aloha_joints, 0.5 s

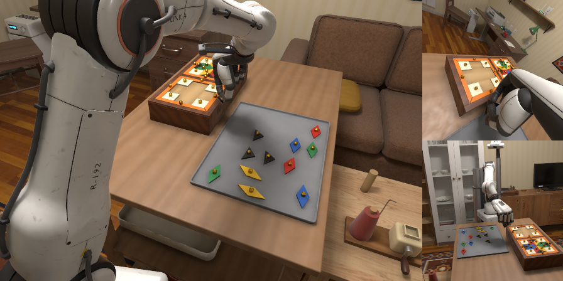R joints 24 22 89 20 55 -78, 690 -168 118, -2 0 -100, 94 35 -2, 0, tips 24 52 155, 26 79 157, 9 62 100, -14 58 89, -30 56 81. Torso joints 342. Base. Camera -87 -218 578, 77 8 -63, 13 -99 3
[0.423, 0.383, 1.551, 0.342, 0.963, -1.359, 0.00, 0.024, 0.052, 0.155, 0.026, 0.079, 0.157, 0.009, 0.062, 0.100, -0.014, 0.058, 0.089, -0.030, 0.056, 0.081, 0.342, 0.000, 0.000, 0.000]

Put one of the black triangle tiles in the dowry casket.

[0.310, 0.493, 1.410, 0.306, 0.914, -1.207, 0.00, 0.024, 0.055, 0.154, 0.026, 0.077, 0.156, 0.009, 0.062, 0.100, -0.014, 0.058, 0.089, -0.029, 0.056, 0.080, 0.342, 0.000, 0.000, 0.000]
